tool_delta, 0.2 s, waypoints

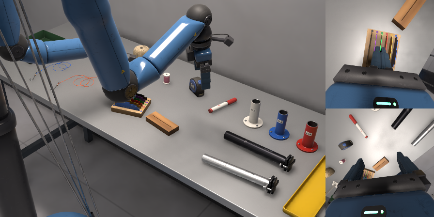R 131 734 1221, 10 98 14, 15 12 -98, 94. L -123 917 1377, 47 87 -16, -33 0 -94, 5. Camera 965, 0 58 82, 100 0 0

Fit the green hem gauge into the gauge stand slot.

R500500500 L500499502500500500503
